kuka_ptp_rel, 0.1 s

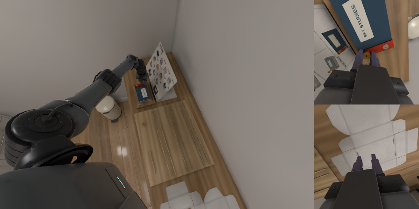R joints -54 3 8 134 15 -78 17, 140 -358 160, 3 -20 -98, -55 -82 15, 30. L joints 42 34 -9 20 -54 -50 -121, 512 550 97, 0 0 -100, -50 86 0, 24. Torso joints 653. Base. Head 47 66. Camera 201 43 943, 28 30 -91, 73 -68 0

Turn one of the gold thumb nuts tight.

L: PTP_REL {A1 0.02, A2 0.09, A3 -0.49, A4 0.05, A5 -0.36, A6 0.38, A7 -6.01}
L: GRIP(33.9)
